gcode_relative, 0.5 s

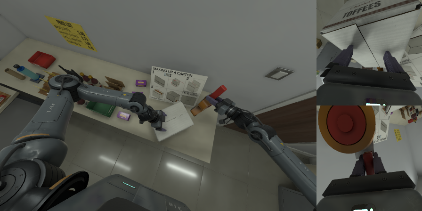R 585 -182 322, 56 75 -35, -74 65 20, 26. L 364 34 211, 14 -45 -88, 96 29 0, 90. Base. Camera 213 19 901, 34 12 -93, 34 -94 0

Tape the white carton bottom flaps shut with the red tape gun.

T1 G91 G1 X1.8 Y7.3 Z0.1 A2.7 B1.4 C-2.9 S0.3
T2 G91 G1 X0.0 Y0.0 Z0.0 A0.0 B0.0 C0.0 S89.7
